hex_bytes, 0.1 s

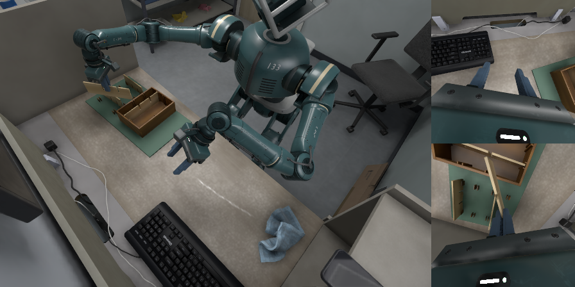R -406 660 697, 0 100 0, -16 0 -99, 3. L -86 594 320, -59 77 -24, -38 0 92, 55. Base. Camera 812, 5 83 55, 100 -6 0

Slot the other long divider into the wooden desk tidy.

88580E805800805717FFF800800800800800800805800800800
